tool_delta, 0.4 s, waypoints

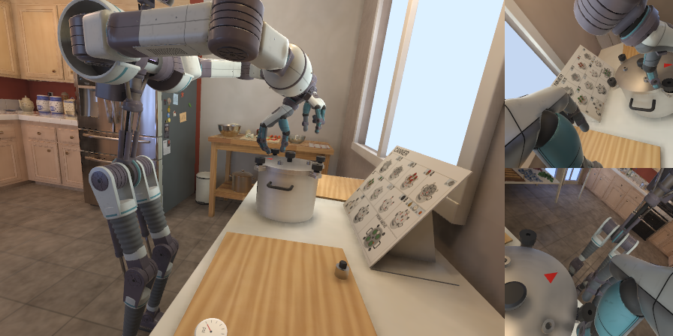R 101 143 945, 16 99 1, -99 16 -2, 35, tips 22 30 153, 34 86 155, 9 86 154. L 275 64 1115, -1 100 0, -45 0 89, 37, tips 21 -19 154, 21 -97 155, 9 -55 93. Base. Camera 1213, 2 24 97, 100 -8 0

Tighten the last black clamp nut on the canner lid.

R499500499500490436501t500500500i500500500m500500500 L500500499500500500499t500500500i500500500m500500500 B500500500
